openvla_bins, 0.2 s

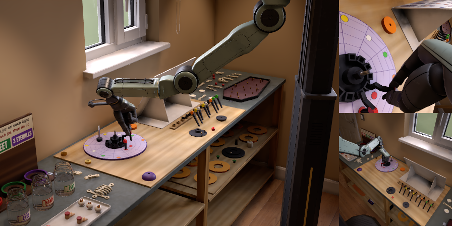R -185 82 2184, 28 94 18, 29 -27 92, 0, tips 20 45 148, 22 67 150, 8 54 75, -13 52 67. Base. Camera 979, 1 -93 -37

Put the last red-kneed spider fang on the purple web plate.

128 131 129 128 128 128 0 128 128 128 128 128 128 128 128 128 128 128 128 128 128 128
